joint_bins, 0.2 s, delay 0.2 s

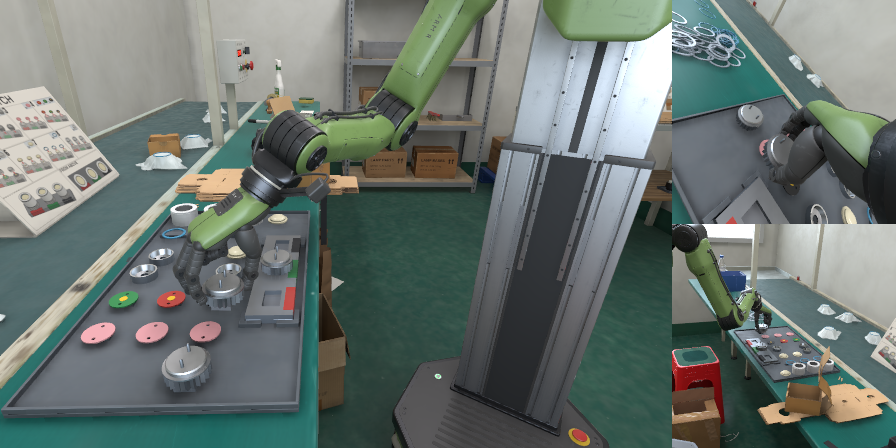R joints 5 24 93 -65 35, 515 -368 839, 4 -7 -100, 86 -50 7, 47, tips 15 15 124, 24 77 125, 6 77 125, -10 41 58. Torso joints 777. Base. Camera 820 0 1150, -77 -47 -43, -53 85 1

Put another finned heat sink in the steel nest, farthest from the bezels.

113 130 137 133 136 86 128 128 128 128 128 128 128 128 128 128 128 128 128 128 128 128
